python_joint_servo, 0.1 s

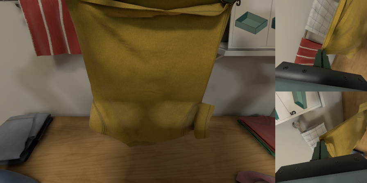R joints 151 39 -56 105 -104 97 154, 519 -169 480, 84 22 -50, -53 12 -84, 2. L joints 156 35 -63 102 77 -93 -21, 522 127 486, 84 -23 -50, -53 -13 -84, 3. Torso joints 304. Base. Head 0 28. Camera 237 0 432, 88 0 -47, 0 -100 0
right.servo_j([2.633, 0.682, -0.975, 1.832, -1.813, 1.691, 2.681])
right.gripper.move(0.002)
left.servo_j([2.728, 0.608, -1.102, 1.787, 1.348, -1.623, -0.373])
left.gripper.move(0.003)
torso.move(0.304)
base.move(0.000, 0.000, 0.000)
head.move(-0.004, 0.492)

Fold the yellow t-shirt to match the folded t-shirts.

right.servo_j([2.633, 0.682, -0.975, 1.832, -1.814, 1.691, 2.682])
right.gripper.move(0.001)
left.servo_j([2.729, 0.608, -1.102, 1.788, 1.346, -1.623, -0.373])
left.gripper.move(0.001)
head.move(-0.001, 0.490)
